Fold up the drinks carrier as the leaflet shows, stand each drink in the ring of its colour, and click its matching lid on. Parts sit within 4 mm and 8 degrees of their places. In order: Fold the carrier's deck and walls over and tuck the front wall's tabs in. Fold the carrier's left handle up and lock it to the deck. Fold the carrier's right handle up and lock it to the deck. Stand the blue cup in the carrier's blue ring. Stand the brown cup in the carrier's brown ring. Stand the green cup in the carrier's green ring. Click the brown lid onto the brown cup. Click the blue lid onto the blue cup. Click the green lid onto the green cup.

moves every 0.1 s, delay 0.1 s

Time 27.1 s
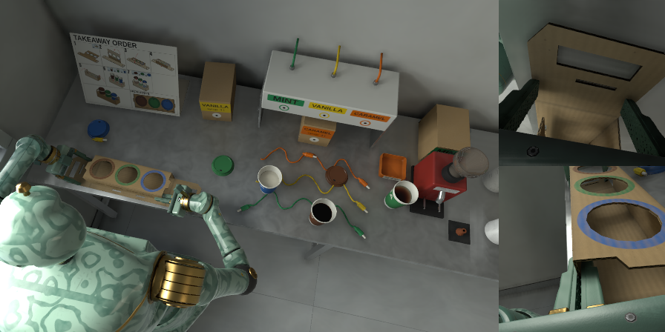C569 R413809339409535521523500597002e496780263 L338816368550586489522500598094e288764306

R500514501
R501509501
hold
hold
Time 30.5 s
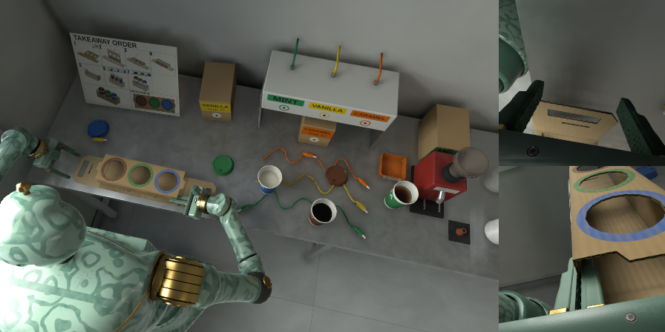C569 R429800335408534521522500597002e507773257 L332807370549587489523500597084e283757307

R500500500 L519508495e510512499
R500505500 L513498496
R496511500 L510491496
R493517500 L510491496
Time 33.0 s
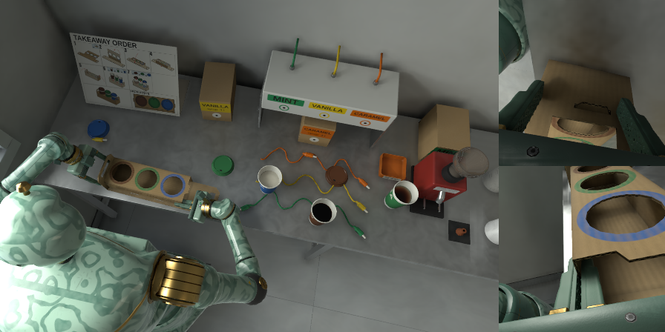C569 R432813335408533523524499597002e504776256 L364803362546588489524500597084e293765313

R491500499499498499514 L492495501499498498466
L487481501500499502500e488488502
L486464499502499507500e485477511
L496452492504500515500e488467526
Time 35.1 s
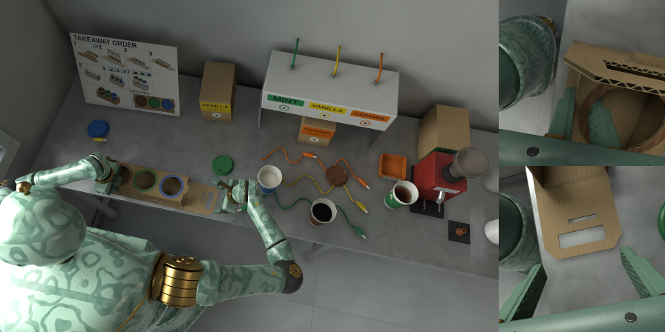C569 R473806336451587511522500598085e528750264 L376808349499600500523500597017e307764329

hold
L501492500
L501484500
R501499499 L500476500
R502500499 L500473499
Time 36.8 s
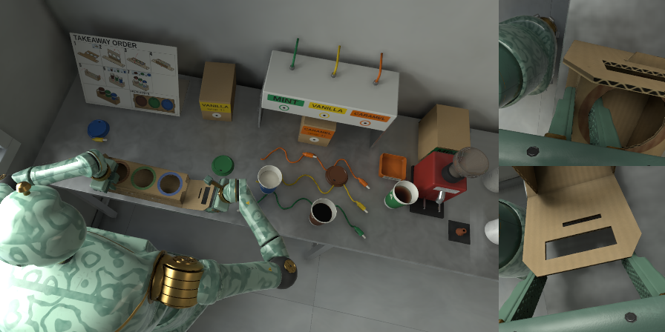C569 R465808338451587512523500597085e524754267 L375803349499600500523501597017e306761332

R479493504 L502513499
R477491504 L502509499
R476491504 L502505499
R474495504
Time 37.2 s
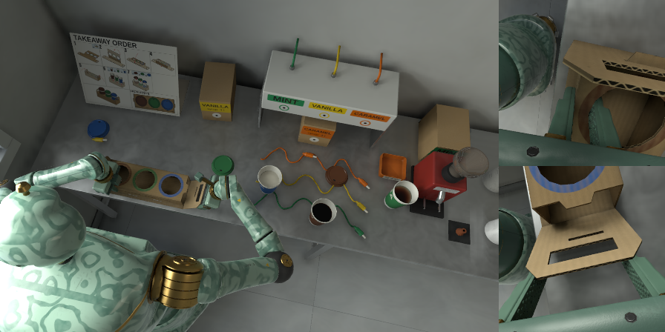C569 R456804340451587513523499597085e522757273 L375808349500600499523501597017e307764328

R475498505
R479498505
R480500504e488511511
R484500504e489510508
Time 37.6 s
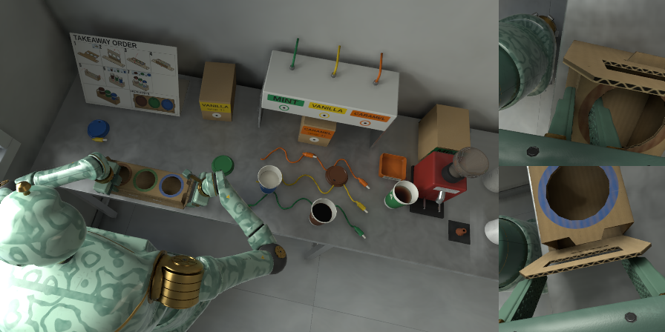C569 R446803342451587511522500598085e517761279 L376808349500600499523500597017e307764329

R487501503
R489501502
R491501502
R490500502
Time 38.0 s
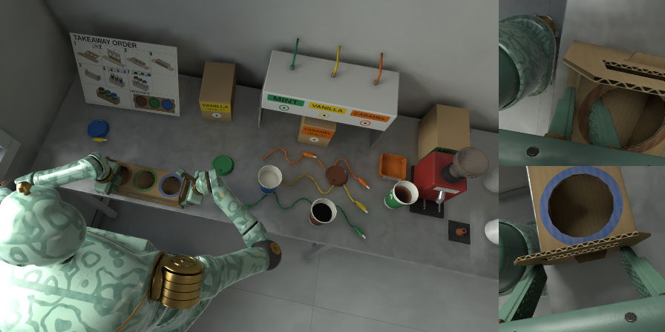C569 R443804343452587511522500598085e514763281 L375808350500600500523500597017e306764329

R491500501
hold
hold
hold
R501498499 L505500497500501499506
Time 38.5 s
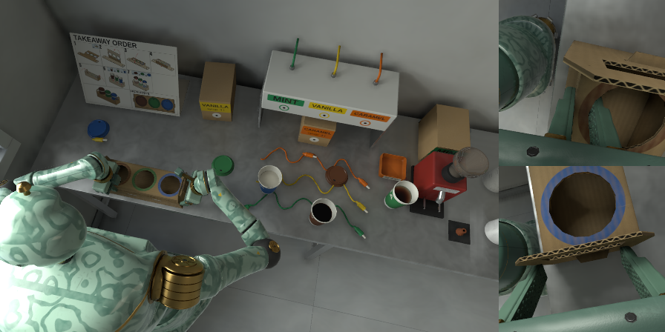C569 R442804343453587510521500598085e514763282 L375808350499600500522500597017e306764329

R508497498 L505499497500501499534
R508499498
L501499500
hold
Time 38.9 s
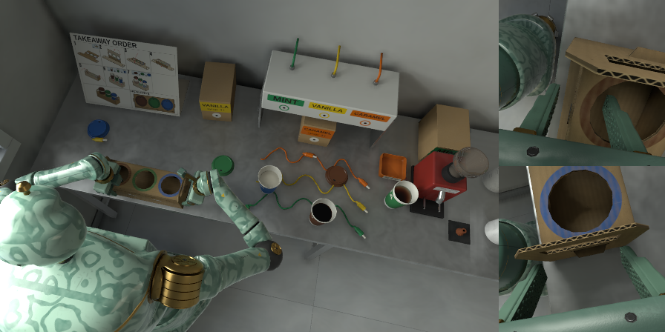C569 R444804343451587511522500598085e515762280 L376808349500600500523500597051e307764329

hold
hold
R502497499 L500497500
R507484498 L500482500
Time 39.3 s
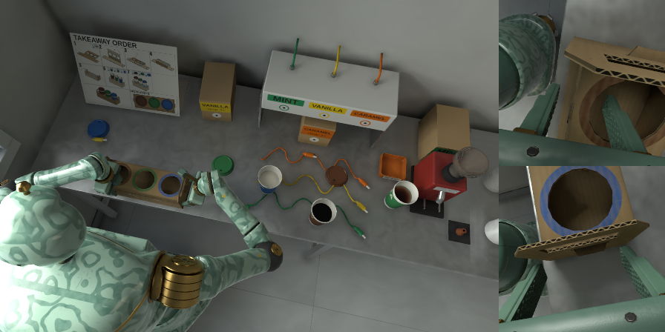C569 R445804343451587511522500598085e516762279 L376808349500600500523500597051e307764329

R515471497500500499525 L500466500e499481518
R528468499499500496500 L500456500e499473524
R541471501498499493500 L500453499500500500540e499467527
R551475504498499491500 L500452500500499500540e499462528
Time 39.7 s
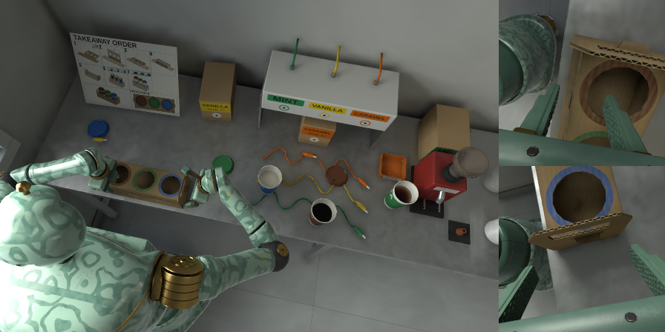C569 R453793342455588511522499597110e523752279 L376793349500600500524499597051e306753338

R558479507497499488500 L500450500499499500540e501458527
R561481508497498487500 L500444500499499500519e502453525
R561482509497498487500 L500439500499499500500e503447523
R562482510497499487500 L500444500e502447518
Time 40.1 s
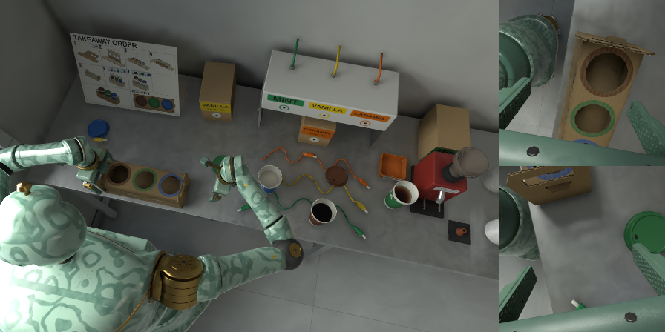C569 R475785345468594507520499598110e529742279 L376774349500600500523499597110e306740347

R562483511497499486500 L500455499499499500500e500452512
R562487511497499486500 L500474500e499469505
R562491511497498486500 L500490500500499500500e500488502
R555498508498498488500
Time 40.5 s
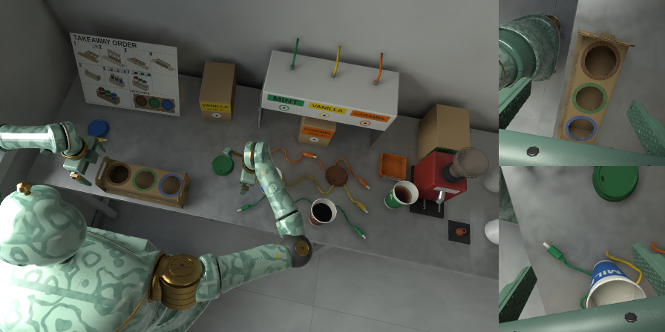C569 R505777350488599502518500598110e533729281 L376755349500600500522500598110e306720352

R544504505498499490500
R526503503
hold
R500500500
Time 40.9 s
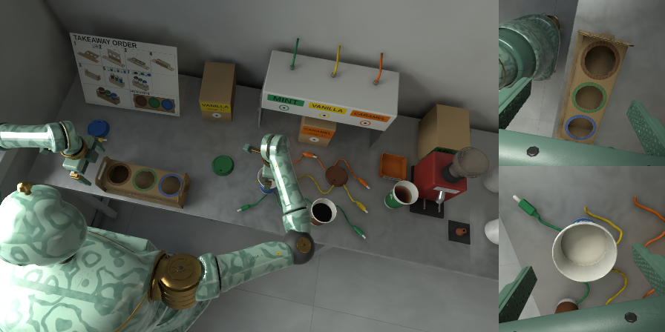C569 R520778353499600500517500599110e533727282 L376755349500600500521500598110e306720352

R499501500500500499500
hold
R500502500
R501515500
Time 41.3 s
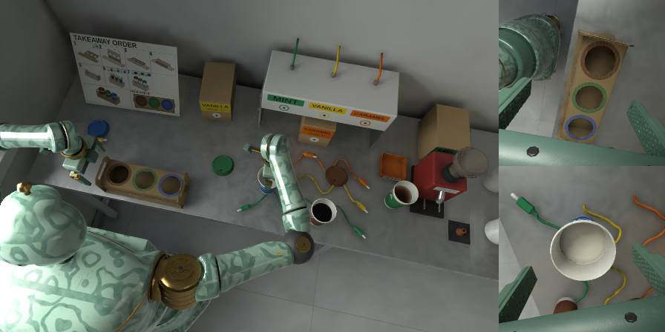C569 R520778353500600500517500599110e533728282 L376755349500600500521500598110e306720352

R503531500
R502538500
R500535500500500500494
R500523499
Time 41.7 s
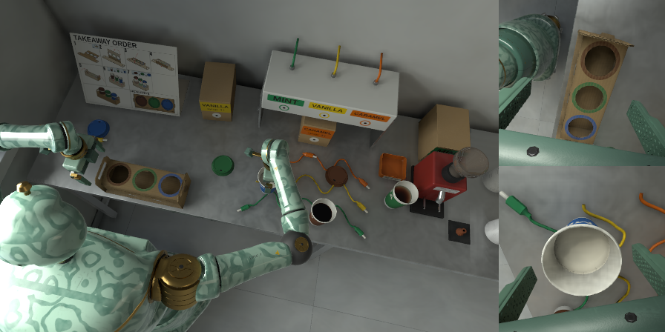C569 R521791353500600500517501599107e531733282 L376755349500600500521500598110e306720352

R500511499
hold
hold
R500500500501500500471
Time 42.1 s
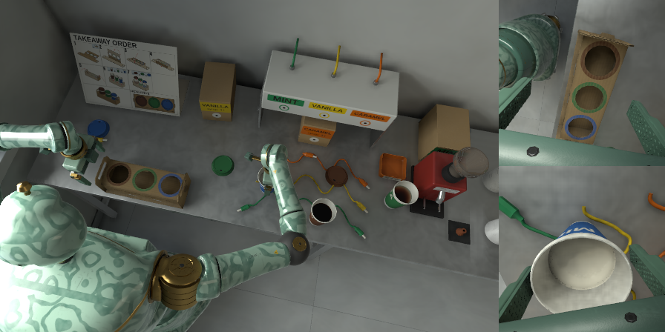C569 R521795353500600500517500599104e531734282 L376755349500600500521500598110e306720352

hold
R500500499500500500500
hold
hold
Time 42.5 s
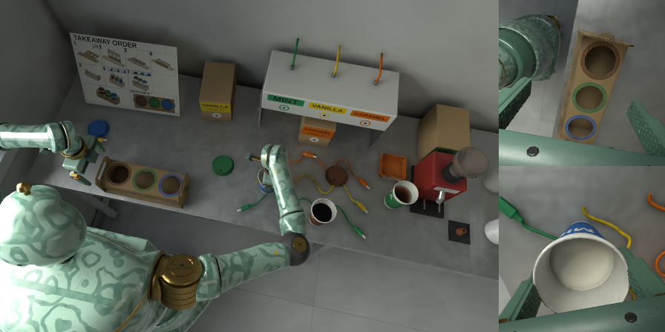C569 R521795353500600500517500599078e531734281 L376755349500600500521500598110e306720352

hold
R498482500500500500496
R493466500
R475460501500499500500
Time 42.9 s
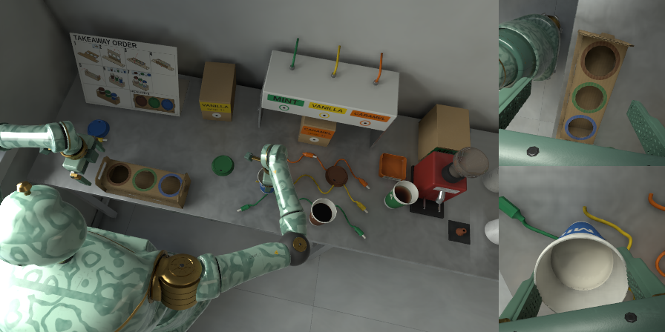C569 R520793353500600500517500599077e531734282 L376755349500600500521500598110e306720352

R456464501500498500506
R443467502500498500500e494498518
R438469502500498500500e490500525
R436471501500497500500
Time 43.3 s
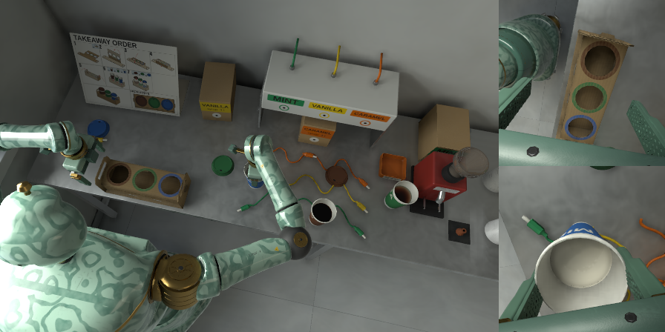C569 R501777353500600500515500599076e530730289 L376755349500600500521500598110e306720352

R436472499500497500506e486491534
R435471497e484486536
R435472496500498501500e480484538
R435473496500497501500e474483540
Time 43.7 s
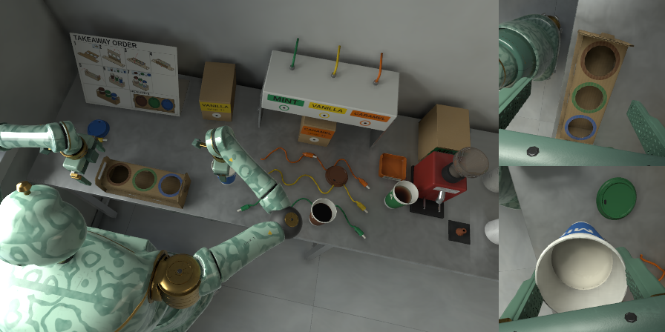C569 R474765352500600500512500599075e522725304 L376755349500600500521500598110e306720352

R435473495500497500500e469481541
R435474495500497500500e464481541
R435480495500497500506e461483538
R439499495500498501500
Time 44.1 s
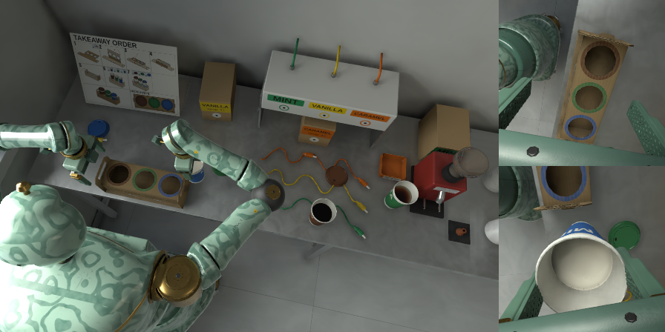C569 R447755350500600500507500600075e507717321 L376755349500600500521500598110e306720352

R447519495500498501500
R465531496
R482532498
R493521498
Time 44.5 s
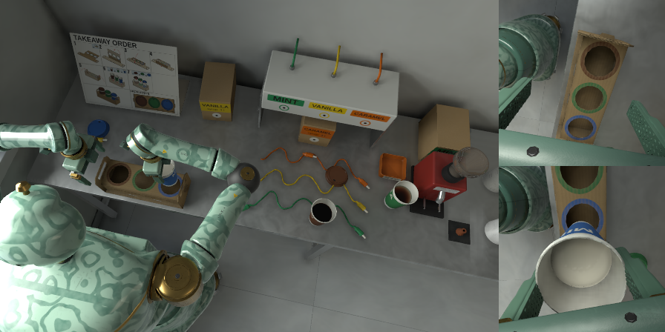C569 R428763349500600500505500600074e495724327 L376755349500600500521500598110e306720352

R498507499
hold
hold
R500515502500498500500
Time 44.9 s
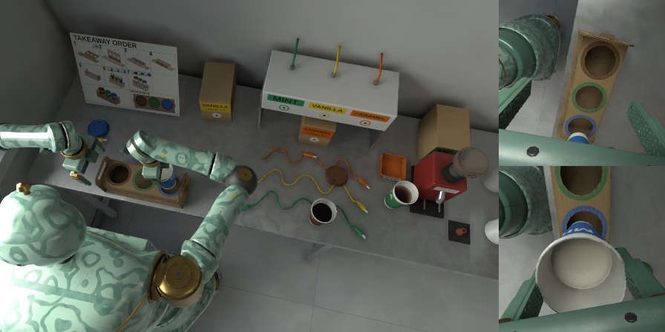C569 R427767349500600500505500600074e495725327 L376755349500600500521500598110e306720352

R501531503500496500500
R501539502e501517495
R500538501
R500536500
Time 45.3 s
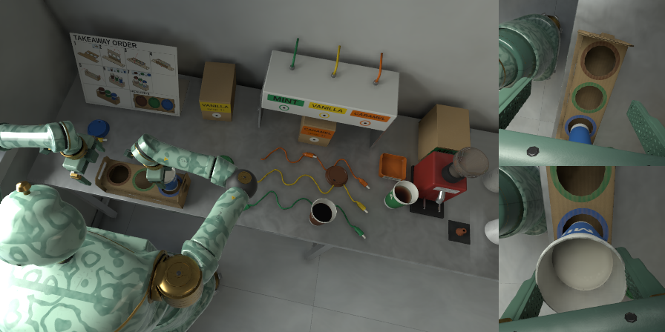C569 R428778350500600500501500600074e495731326 L376755349500600500521500598110e306720352

R500532499e500511496
R500524499e500505498
R500515499
R499506499
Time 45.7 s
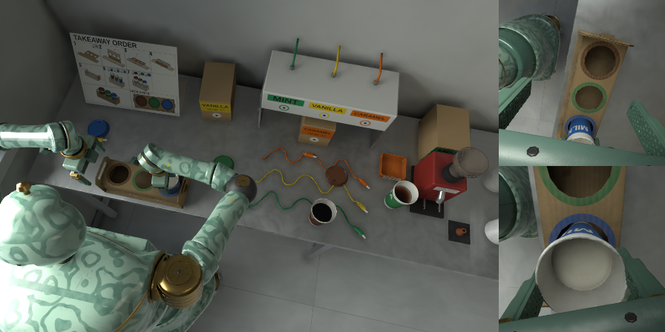C569 R428793350500600500501500600074e495736324 L376755349500600500521500598110e306720352

hold
R500498500
hold
hold
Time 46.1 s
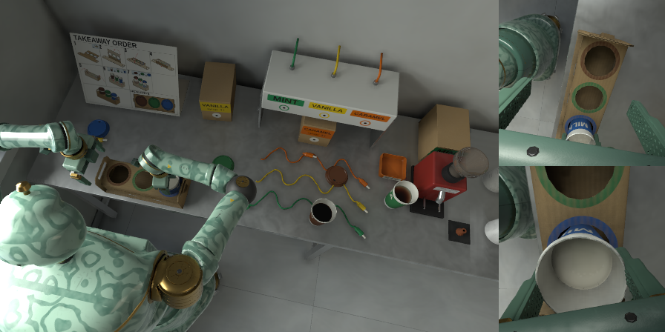C569 R427795350500600500501500600074e495737324 L376755349500600500521500598110e306720352

hold
hold
R500498499
hold
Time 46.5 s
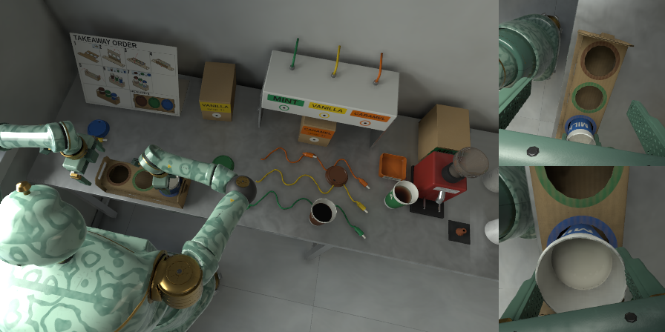C569 R428794350500600500501500600074e495737324 L376755349500600500521500598110e306720352

hold
R500499500500500500527
hold
hold
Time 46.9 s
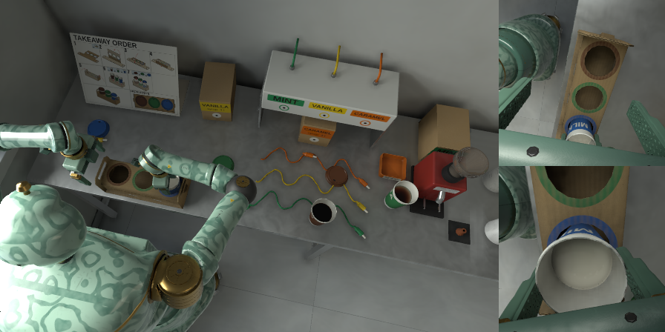C569 R428794350500600500502500600102e495737324 L376755349500600500521500598110e306720352

hold
R500497499
R500483499
R502467500501500500509 L503500499
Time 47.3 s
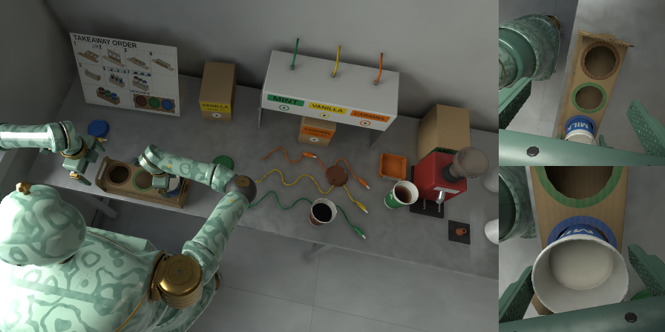C569 R428794350500600500501500600101e495737324 L376755349500600500521500598110e306720352

R512459504 L519502497
R525461509500499500500 L539505495
R541469516499499500500 L555506493e556504518
R551478521499498500500 L562507491e565506514
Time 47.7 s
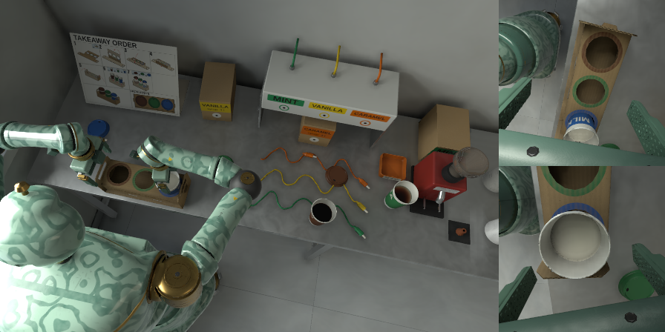C569 R435777353500600501500499600110e503724323 L387757348500600500521500598110e321721358

R555484525 L565508491e567506509
R555487526500499500500 L565508491e566505503
R556489527501499499500 L564508491e564505497
R556489527501498499500 L563507491e562507491
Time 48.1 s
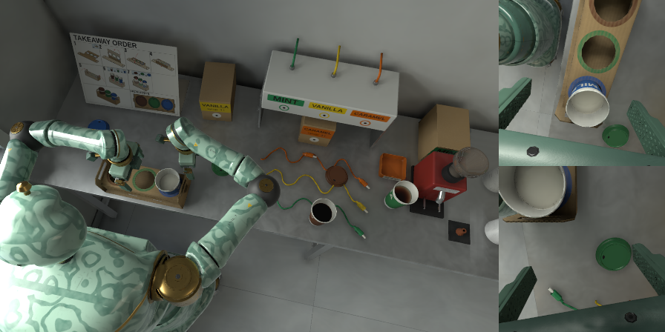C569 R458770364499600500498500600110e514717316 L414760345499600500521501598110e349723360

R556488525 L556506492e554508487
R555487523500499500500 L545505493e543507487
R548486519 L526503496501500499500e524504491
R538488515501499499500
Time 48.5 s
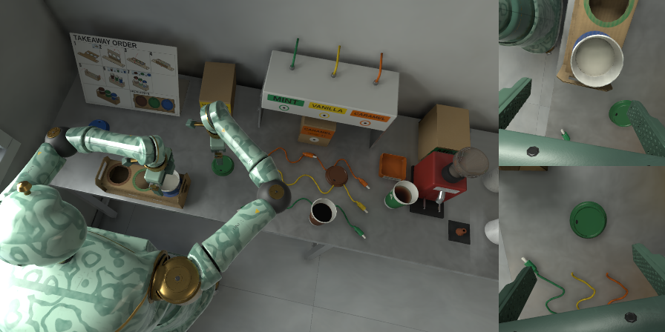C569 R479766373499600500497500600110e517713312 L434763342499600499521501598110e365724356

R520491508
R506497502
hold
hold
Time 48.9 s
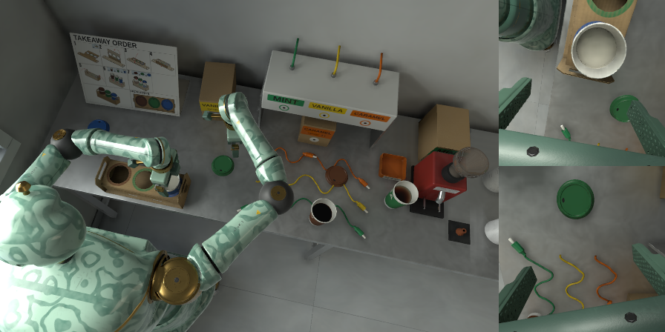C569 R489762378499600500496500600110e518710311 L436763342500600500521500598110e367725355

hold
hold
R499500500
R498500500
hold
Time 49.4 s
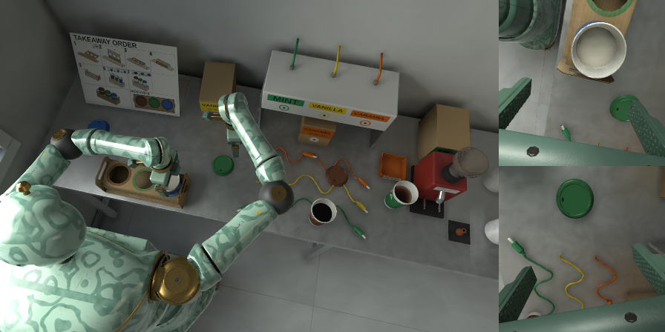C569 R489763378500600500496500600110e518711311 L437763342500600500521500598110e367725355

hold
hold
B500498500
B501493498
B503486496
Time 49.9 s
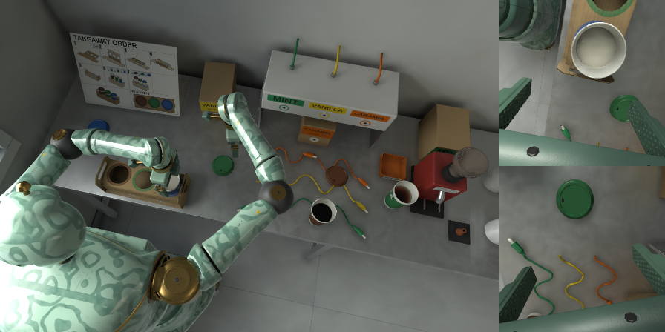C569 R489763378500600500496500600110e518711311 L437763342500600500521500598110e367725355

B505478494
B507471492
B508464490
B509457488
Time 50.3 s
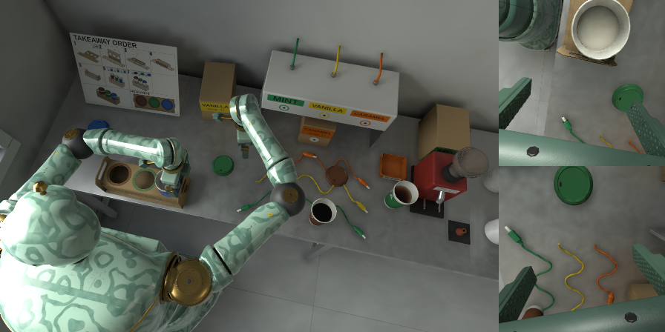C569 R502763376500600500498500600110e533711309 L449763341500600500523500597110e383725356

B509452486
B510447485
B512443484
B513440483
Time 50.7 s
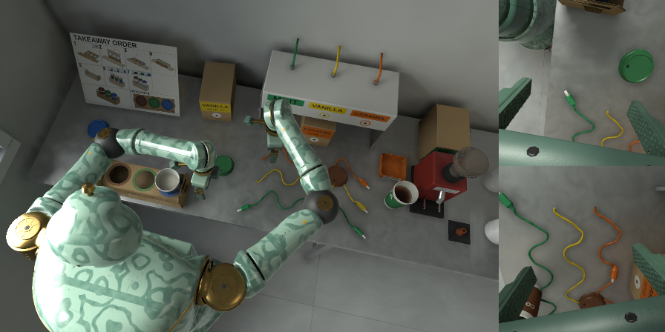C569 R529763371500600501502499600110e557711302 L474763339500600500527500596110e410725357

B513438483
B512437482
B512436482
B513437482
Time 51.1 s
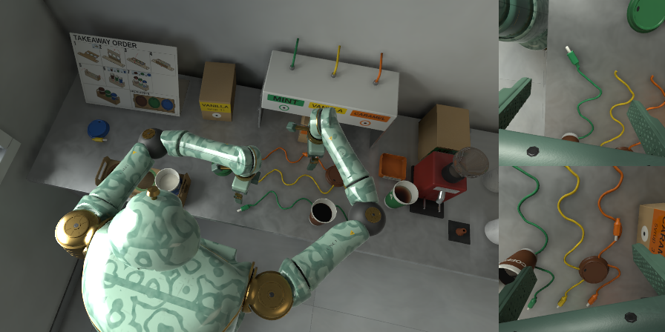C569 R562763364500600500507500600110e587711293 L506763335500600500532500595110e443725356

B513439483
B512441484
B511444485
B510449486
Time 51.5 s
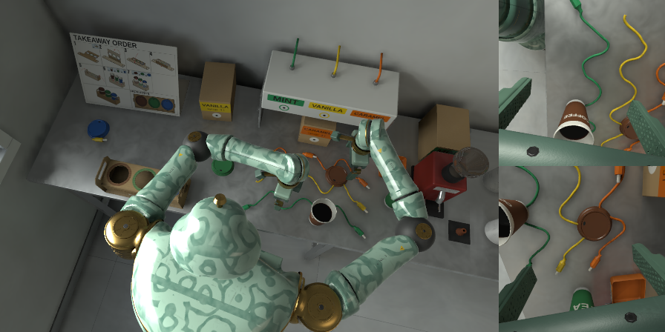C569 R594763356500600500512500599110e615711284 L536763329500600500537500593110e473725353

B509454487
B509460488
B508466490
B506473492
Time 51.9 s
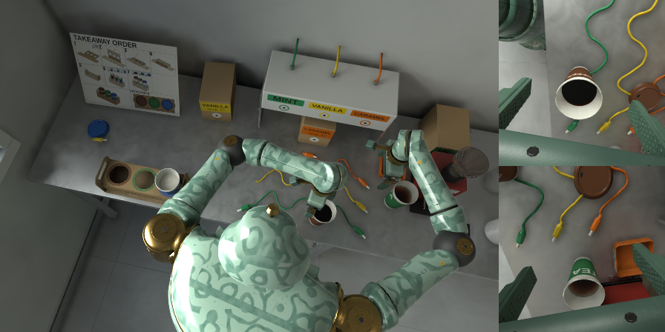C569 R615763349500600501516499599110e630711278 L556763324500600500540500592110e491725351

B504481495
B502489497
B501495499
hold
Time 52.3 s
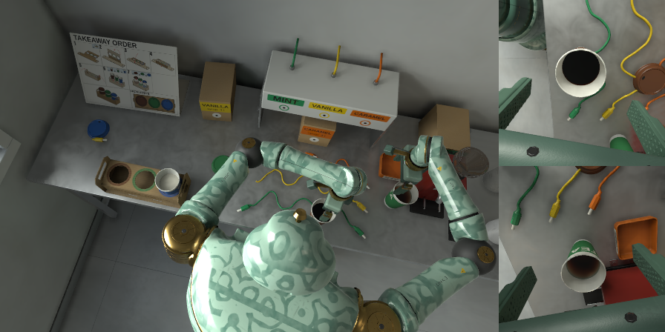C569 R626763345500600501517499598110e639711274 L567763321500600500542500591110e502725349

hold
hold
R503502498
R516514492
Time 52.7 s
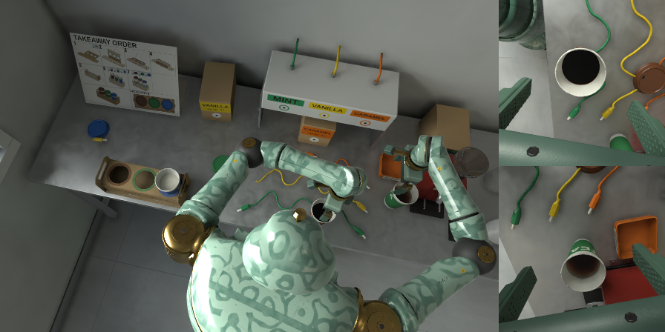C569 R625763345500600500517500598110e639711274 L566763321500600500542500591110e501725349

R531528485
R539534482
R537532483
R522519490
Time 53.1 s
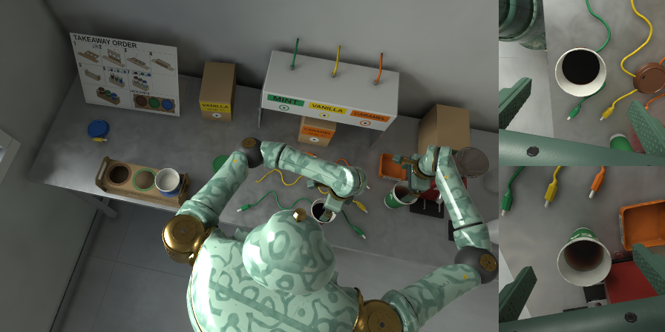C569 R639775339500600500517500598110e643716266 L567763321500600500542500591110e501725349

R507506496
hold
hold
L501520498
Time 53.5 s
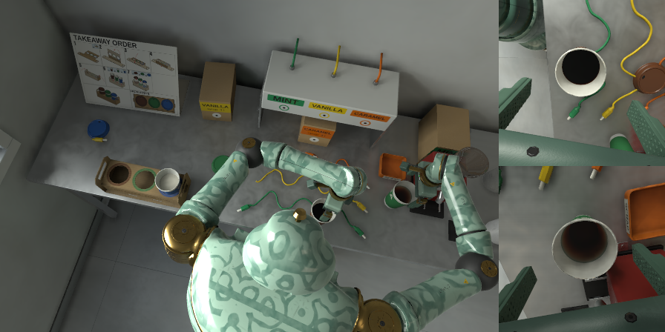C569 R642778338500600500517500599110e643717265 L566763321500600500542500591110e501725349

L501541497
R499500500499500500500 L501552497e496545487
L501552498e495545484
L500548498e494540483
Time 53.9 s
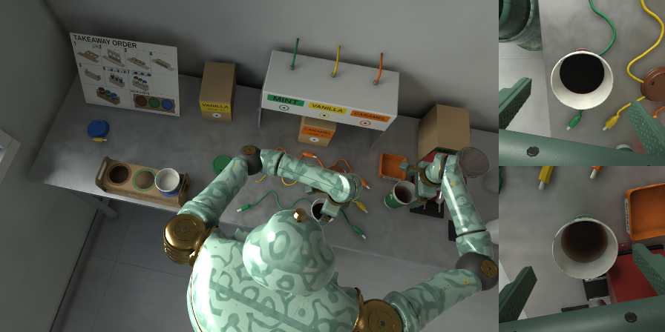C569 R642778338500600500517500599110e643717266 L567780321500600500542500591110e500741344

R500499500 L499541498500501500494e493532485
L499527499
L500512500
L500503500
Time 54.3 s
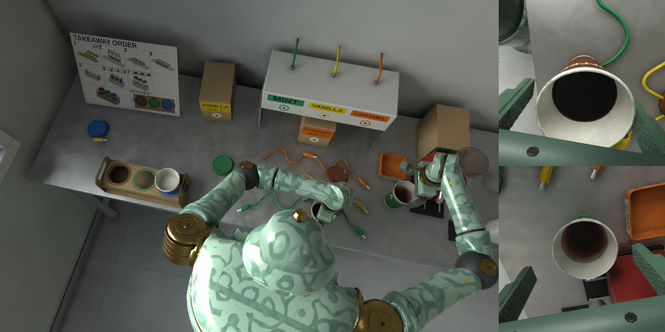C569 R642778338500600500517500599110e643717266 L567794320500600499542501591104e498750340

hold
hold
L500500500500500500470
hold
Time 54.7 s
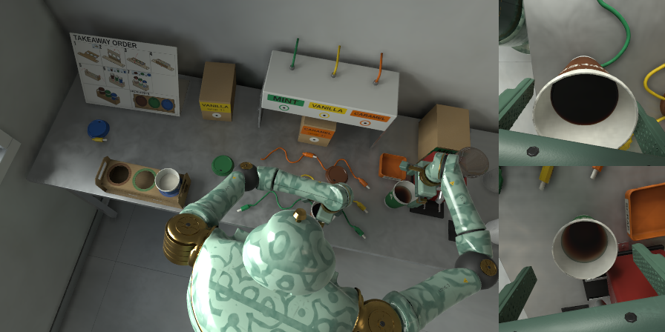C569 R642778338500600500517500599110e643717266 L567795320500600500542500591104e498751340

hold
hold
hold
hold
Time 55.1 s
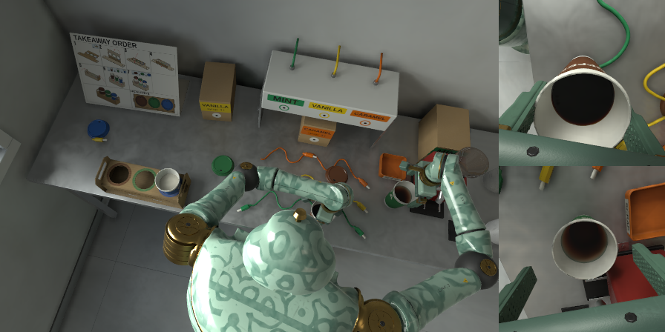C569 R642778338500600500517500599110e643717266 L567795320500600499542501591078e498751340

hold
hold
L499499499
L499498499
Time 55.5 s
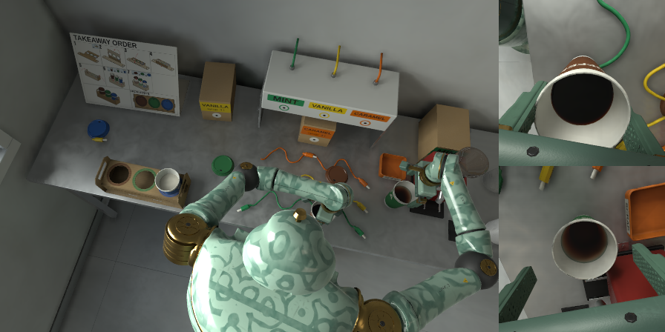C569 R642778338500600500517500599110e643717266 L567795320500600500542501591077e498751340

hold
hold
hold
L499481501500500500506
